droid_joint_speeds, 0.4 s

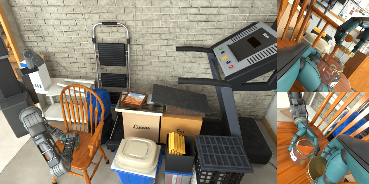R joints 3 48 -60 120 26 -41 -3, 264 -75 596, 1 0 -100, 42 91 0, 59, tips 15 4 125, 21 78 126, 4 78 125, -12 69 121. L joints -9 22 -47 64 -24 45 95, 233 2 507, -21 -93 -31, -95 27 -16, 72, tips 15 -6 124, 21 -93 125, 4 -91 125, -13 -90 121. Torso joints 252. Base. Camera 40 -1327 1931, 49 66 -57, 79 -61 -2

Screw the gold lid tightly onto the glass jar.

[0.90, -0.34, -0.65, -0.37, 1.40, -0.46, -1.87, 0.53, 0.000, 0.000, 0.000, 0.000, 0.000, 0.000, 0.000, 0.000, 0.000, -0.001, 0.010, 0.003, 0.00, 0.00, 0.00, 0.00, 0.00, 0.00, 0.00, 0.42, 0.000, 0.000, 0.000, 0.000, 0.000, 0.000, 0.000, 0.000, 0.000, 0.000, 0.000, 0.000, 0.000, 0.000, 0.000, 0.000]
